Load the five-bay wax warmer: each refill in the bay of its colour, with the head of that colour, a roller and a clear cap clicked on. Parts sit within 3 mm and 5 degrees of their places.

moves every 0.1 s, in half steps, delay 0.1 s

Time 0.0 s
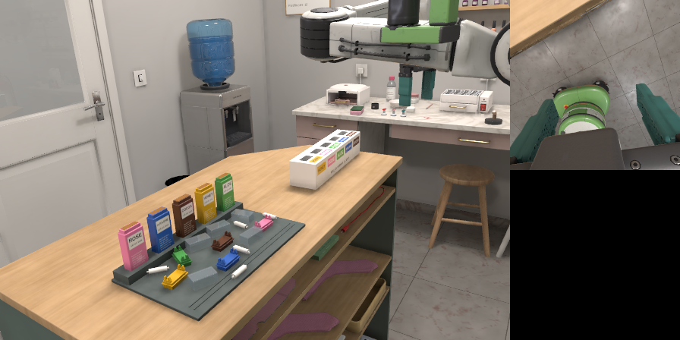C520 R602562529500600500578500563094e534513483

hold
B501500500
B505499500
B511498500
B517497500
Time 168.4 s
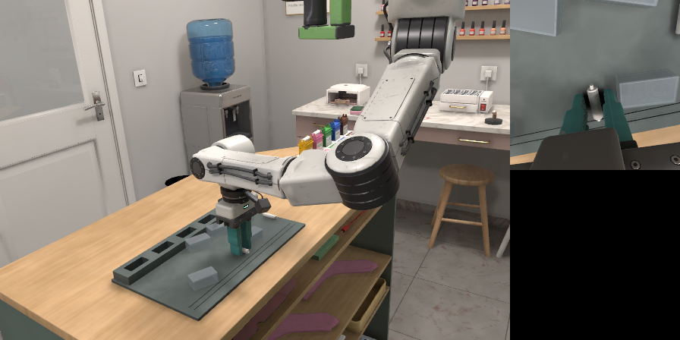C520 R483630468500600500562500578023e536560405

R500500500500500500478
hold
hold
hold
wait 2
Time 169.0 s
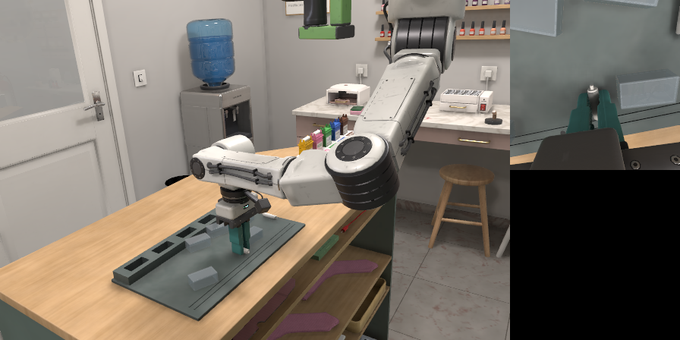C520 R483630468500600500562500578011e536560405

hold
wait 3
R503484501
R505464507500502500500
R514444525500508500500
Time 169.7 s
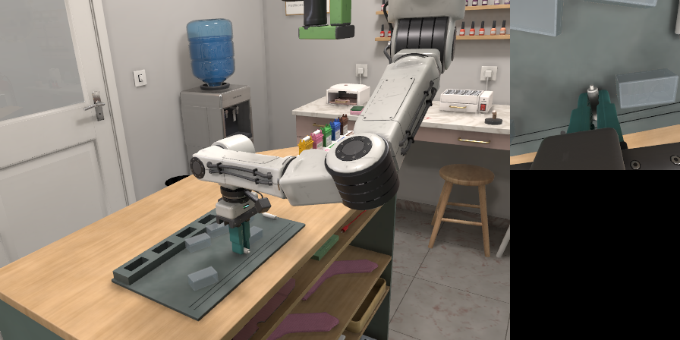C520 R484628468500600500562500578011e536559405

R524432547500514500500e470468505
R535432566499520498500e457468516
R543442580499526498500e450478527
R548454587500528500500e446488539
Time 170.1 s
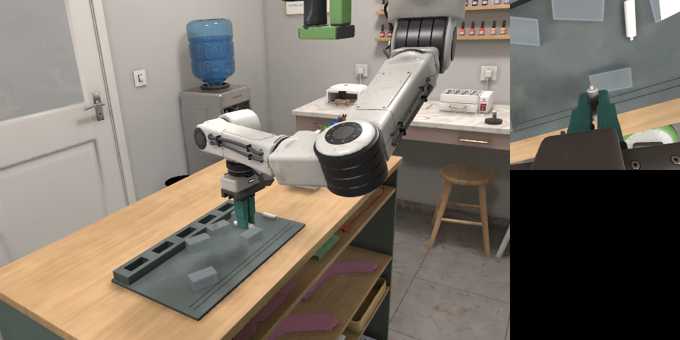C520 R488616477500600500569500572011e531554406

R549462591500528500500e443492547
R550466592500528500500e440494557
R550468592500530500500e439494564
R550470592500530500500e438496575
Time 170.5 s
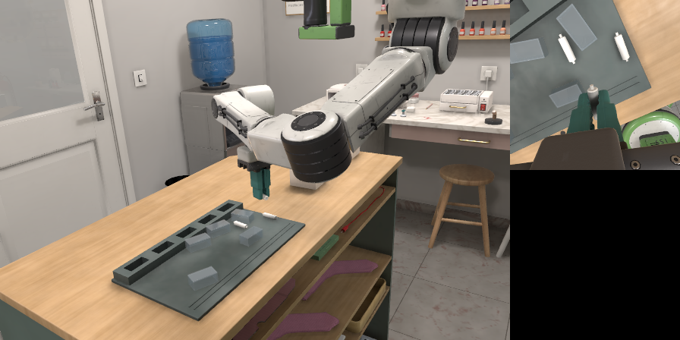C520 R498607496500600500583500556011e519552416

R550470592502528499500e440494585
R550470592502528499500
R550470592500528500500
R552470594500530500500e444472607
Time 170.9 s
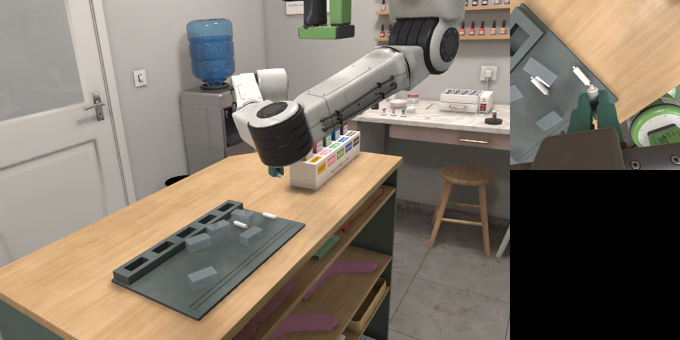C520 R509601516500600500593500537011e506550433

R550470594500530500500e445452610
R550470592499528498500e457460612
R550470592501528497500e472478613
R550470592502528499500e482480616
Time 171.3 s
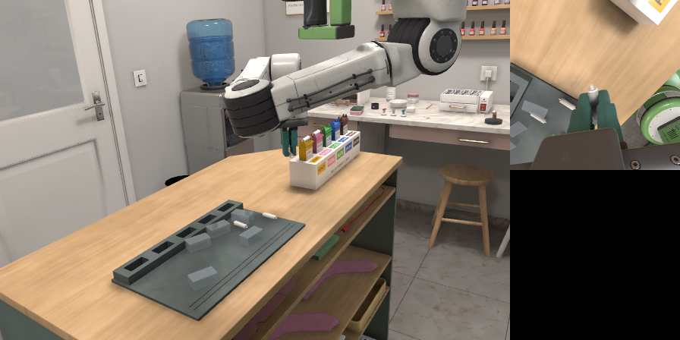C520 R519594536500600499599500516011e495543458

R550470592503528501500
R552472592500528500500
R550470592500528500500
R550472592500530500500
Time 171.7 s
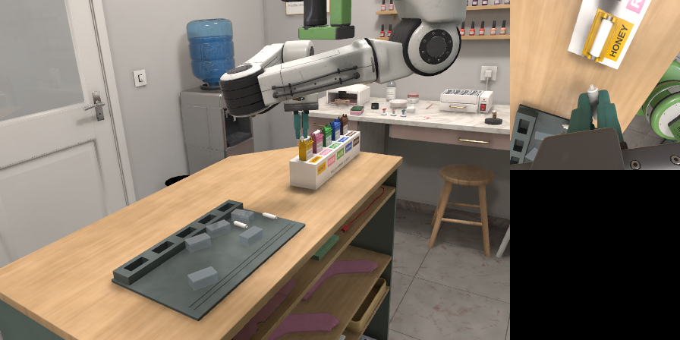C520 R530588555500600500600500496011e492539483

R550474592502530499500e522474609
R552478594502528499500e526472603
R550480594503528501500
R551490596500528500500
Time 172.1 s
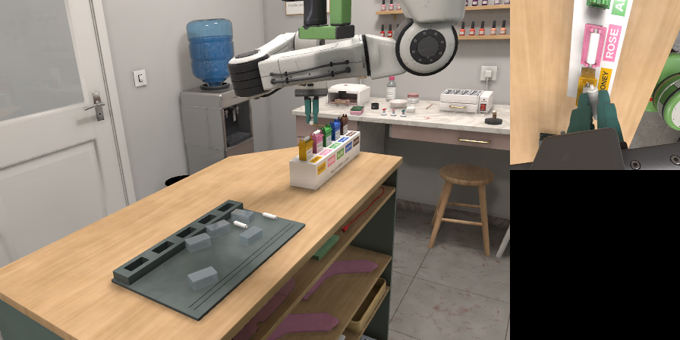C520 R541583575500600499597500474011e496534507

R550500594500528500500
R547522585502528499500
R540540573503526501500
R524546547503520501500e529512538
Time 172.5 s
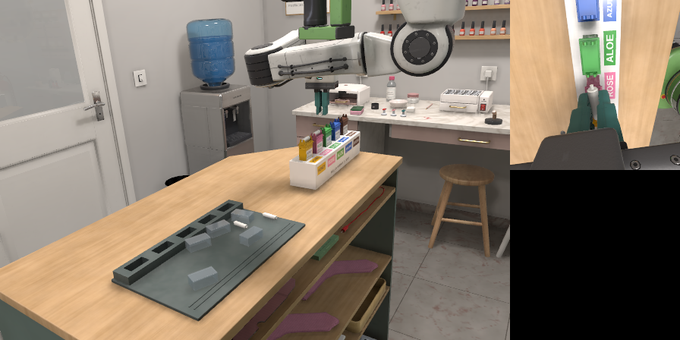C520 R551583595500600499589499455011e506533527

R512540519502514499500
R501524502
hold
hold
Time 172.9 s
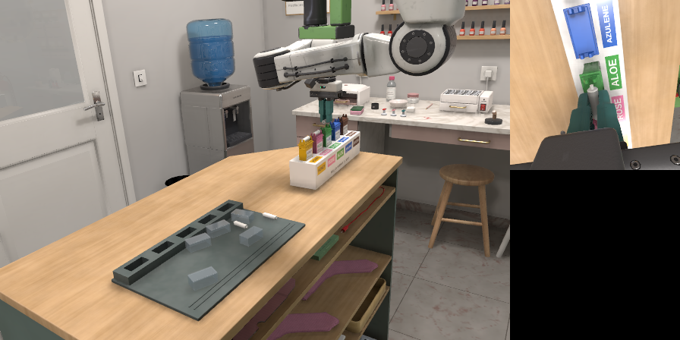C520 R555591601500600500584500445011e510536531

hold
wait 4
R497506499
R496512500500498500500
R497514499
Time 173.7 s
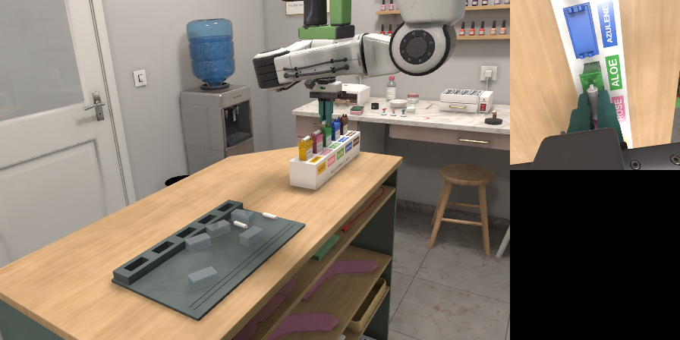C520 R555591601500600500584500445011e510536531

R500514500
R500514500
R500518500
R500526500
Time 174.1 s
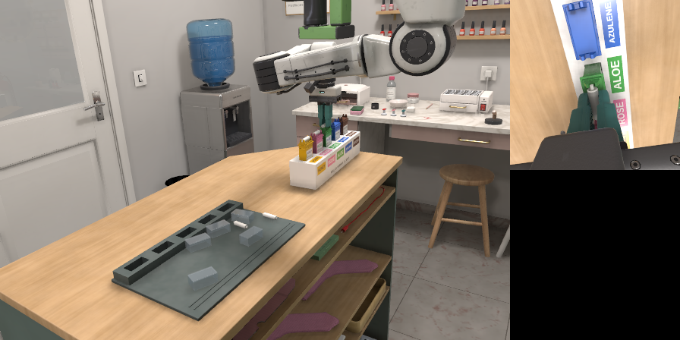C520 R554594601500600500584500446011e510538531

R500532500
R500532500
R500530500
R499518498
